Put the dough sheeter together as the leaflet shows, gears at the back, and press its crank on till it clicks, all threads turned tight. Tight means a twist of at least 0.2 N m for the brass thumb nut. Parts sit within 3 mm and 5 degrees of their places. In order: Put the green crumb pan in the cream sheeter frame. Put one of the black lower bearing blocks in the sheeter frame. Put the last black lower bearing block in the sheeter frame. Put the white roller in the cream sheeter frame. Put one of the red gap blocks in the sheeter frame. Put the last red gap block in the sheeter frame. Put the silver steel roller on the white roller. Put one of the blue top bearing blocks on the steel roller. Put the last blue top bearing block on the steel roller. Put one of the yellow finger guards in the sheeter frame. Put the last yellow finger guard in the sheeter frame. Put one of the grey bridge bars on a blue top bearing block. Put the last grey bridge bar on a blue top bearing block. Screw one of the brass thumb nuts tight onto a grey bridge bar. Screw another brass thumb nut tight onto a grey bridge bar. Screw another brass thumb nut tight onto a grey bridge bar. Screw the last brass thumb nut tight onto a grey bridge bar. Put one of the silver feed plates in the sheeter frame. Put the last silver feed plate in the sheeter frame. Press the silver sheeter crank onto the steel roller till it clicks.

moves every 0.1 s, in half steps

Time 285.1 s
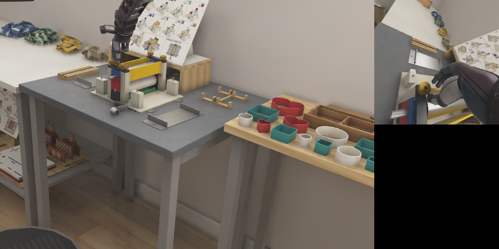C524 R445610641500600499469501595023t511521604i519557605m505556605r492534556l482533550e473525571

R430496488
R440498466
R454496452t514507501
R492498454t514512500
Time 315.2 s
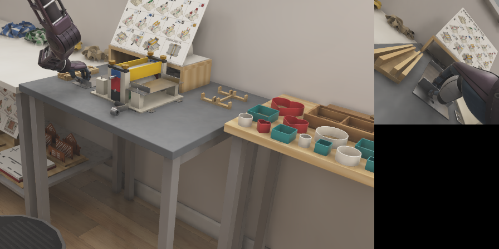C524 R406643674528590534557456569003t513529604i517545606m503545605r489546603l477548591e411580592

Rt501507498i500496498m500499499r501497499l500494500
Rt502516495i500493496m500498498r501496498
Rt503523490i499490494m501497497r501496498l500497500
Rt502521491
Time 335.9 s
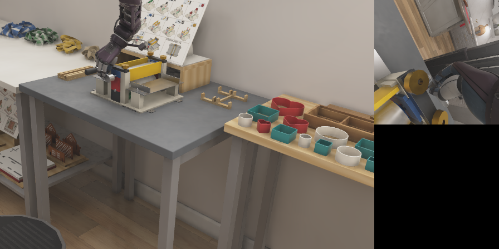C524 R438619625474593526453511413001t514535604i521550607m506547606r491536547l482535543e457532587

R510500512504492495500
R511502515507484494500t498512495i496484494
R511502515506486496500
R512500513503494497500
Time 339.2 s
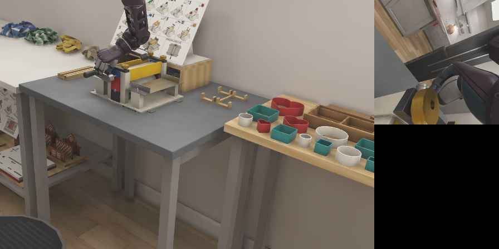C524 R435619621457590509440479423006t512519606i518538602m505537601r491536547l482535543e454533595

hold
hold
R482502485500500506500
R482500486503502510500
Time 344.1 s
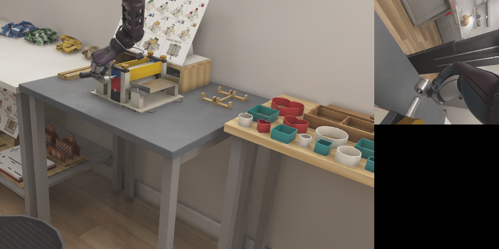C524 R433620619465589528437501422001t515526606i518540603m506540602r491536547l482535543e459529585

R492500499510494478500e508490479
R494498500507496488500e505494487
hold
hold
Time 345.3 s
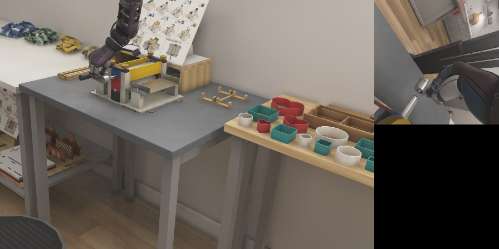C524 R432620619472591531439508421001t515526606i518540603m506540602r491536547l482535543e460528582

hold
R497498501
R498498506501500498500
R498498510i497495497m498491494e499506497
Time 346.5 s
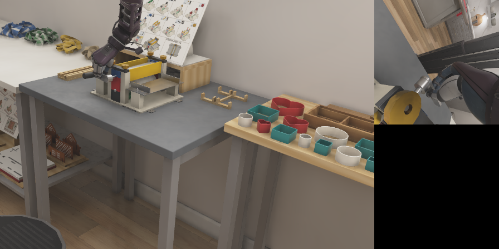C524 R435620623473591532442511419000t516527606i519540602m506539602r491536547l482535543e459530583

R505498508504500495500
hold
R503498503
Rt497519493
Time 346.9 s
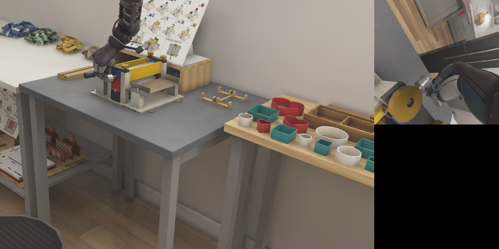C524 R435620623475591533442513420000t517527606i519541603m506540602r491536547l482535543e459529584

hold
R500498500500500500500
hold
hold
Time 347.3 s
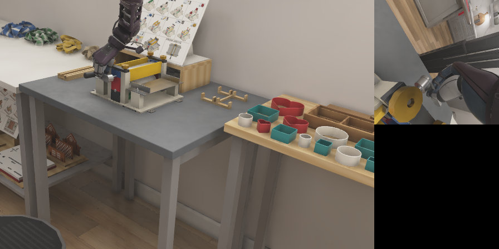C524 R435620623474591533442513419001t516527606i519541603m506540602r491536547l482535543e459529583

hold
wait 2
R503498503503502499500
R505498504506502496500
R507498505507500494500
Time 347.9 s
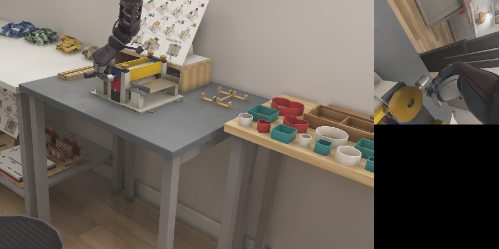C524 R435620624475591535442515420001t517528606i519542603m506540602r491536547l482535543e459529583

R508498507507498492500
R509498510511492487500
R511498511514486486500
R511498511510490491500t496517494i498490496m498492495e502496494
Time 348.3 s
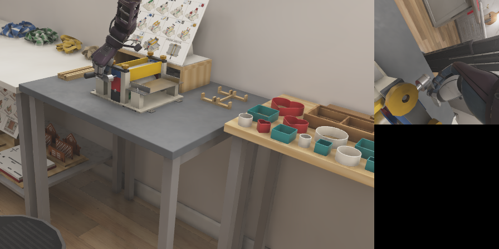C524 R435620624479590539448524418001t517529605i519543604m506541602r491536547l482535543e460528582

R511498511504496495500i498491497m498492496e501500492
hold
hold
hold
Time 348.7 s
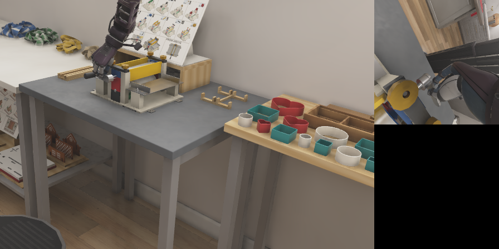C524 R436620624480590540450525417000t516531605i520546605m502541603r491536547l482535543e460528581

R508500512505492493500
R510500512505484491500
R512498513505488493500
hold
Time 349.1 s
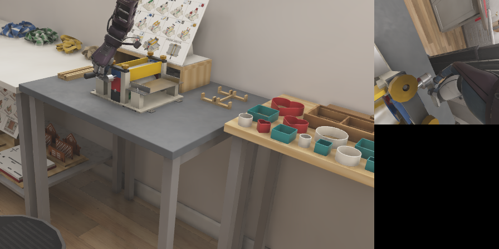C524 R436620624480590540457528414000t516532605i520547606m502541603r491536547l482535543e460527582

R510500512
hold
hold
R511502515505492493500t496514495i498486494m502491495
R513502516505484491500e499506504
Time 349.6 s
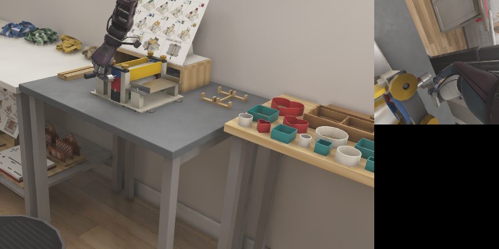C524 R436620624480590540459529414000t516532605i520548606m503542603r491536547l482535543e460527583

R513500516505486493500t499518493i498489496m502495498e500508496
R515500517504494495500
hold
hold
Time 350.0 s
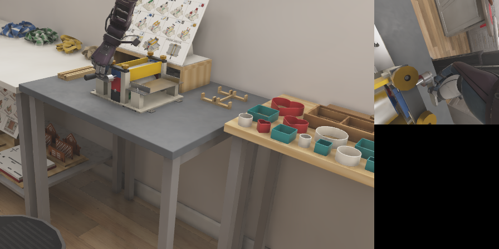C524 R436619625479589540465531412000t518535604i520551607m505545605r491536547l482535543e460528582

hold
R510502508500504500500
R507502505497508503500
R504500500494510504500
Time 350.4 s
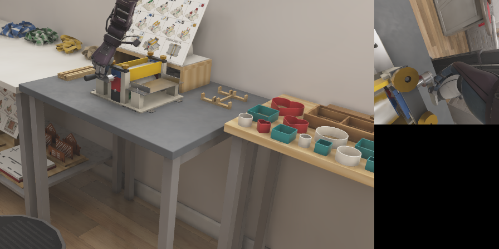C524 R436620625479590539462529412000t517535604i520550607m505545605r491536547l482535543e460529582

R500500496494510504500
R496500494495510507500
R495500492495512507500
R492498488493512506500t499517492i498490496
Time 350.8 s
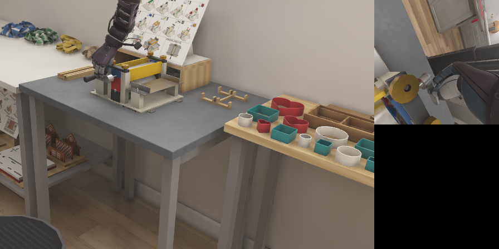C524 R436620624478590537454524414000t516533605i520547606m505544605r491536547l482535543e460529581

R490498488493510506500
R489498489493510508500i499493497
R489498489493510508500
R489498489493510508500
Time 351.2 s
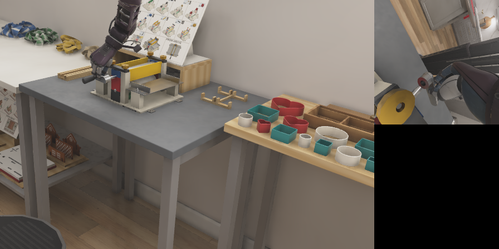C524 R434620621476591534447517417000t516534604i520548606m505545606r491536547l482535543e460530580

R489498489493510506500
R491498490493510506500
R491498490495508507500
R494498493496504505500
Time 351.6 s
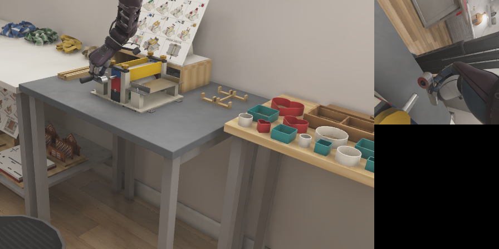C524 R432620619473591532441510420000t517534604i520548606m505545606r491536547l482535543e460531578

hold
hold
R497500501
Rt500516493i498490497m499491495
R498498499503496503500
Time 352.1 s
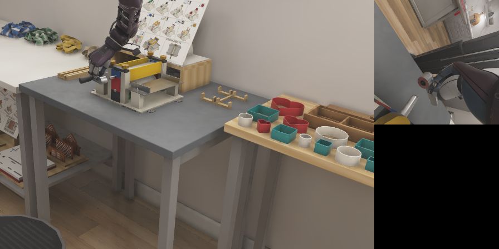C524 R432620619473591531440509420000t517534604i520548606m505545606r491536547l482535543e460532578

R500498500509488510500
R500500500513482516500t501517492
R500500500514480520500
R502500501514480520500
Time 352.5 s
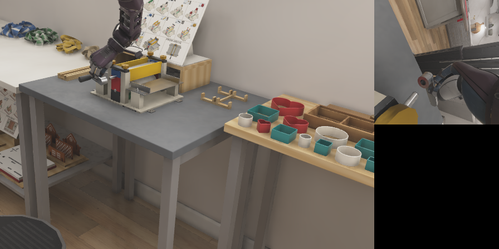C524 R432620619460585534448509415000t517534604i521548606m505545606r491536547l482535543e459534577

R501498503515480521500
R499500502514480518500
R499500502514480518500e494510510
R499500502510484512500
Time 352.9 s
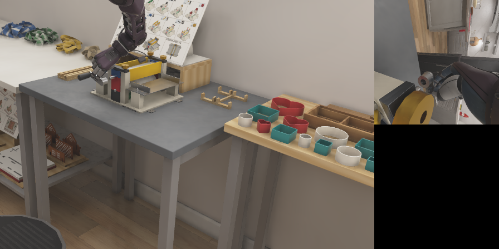C524 R432620619443574535460512409000t517534604i521548606m505545606r491536547l482535543e458537579

R499498502504494506500
hold
R498498499500500500500
hold
hold
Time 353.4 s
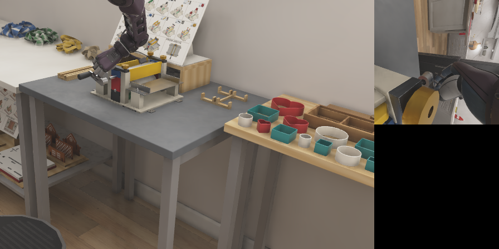C524 R432619619440572535462513408000t517534604i521548606m505545606r491536547l482535543e458538580

R497498501494496498500e499494519
R497498503488490498500e494492532
R498498506486488497500
R495496507486490497500
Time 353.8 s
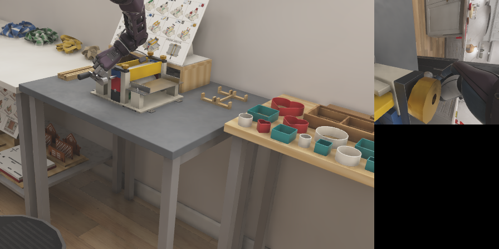C524 R432619620439575527468507406000t517534604i521548606m505545606r491536547l482535543e457537585

R496496505486490497500e489490545
R500498506488492498500e487482551
R503496508493494497500t500516493i497489495m500490494e490486543
R505498508
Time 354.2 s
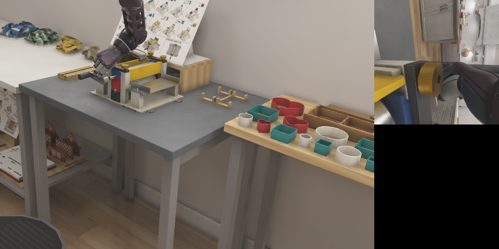C524 R433619621439578517473500404000t518534604i520548606m505545605r491536547l482535543e454534594

R506498507501498498500e496494516
R506498507503498499500i499490497m498491495e496494516
R506496507504498500500
R503498508505498498500
